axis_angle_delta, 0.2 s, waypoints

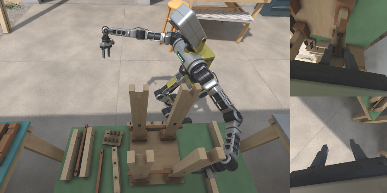R 623 -362 392, 21 35 -91, 65 65 40, 59. L 296 668 313, 55 -15 -82, 26 97 0, 31. Base. Camera 621 685 1194, -20 -54 -82, -95 30 3

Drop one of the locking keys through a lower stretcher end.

right position: 0.0 0.0 0.0
left position: 0.0 0.0 -0.3; gripper: 0.0
base: 0.0 0.0 0.0
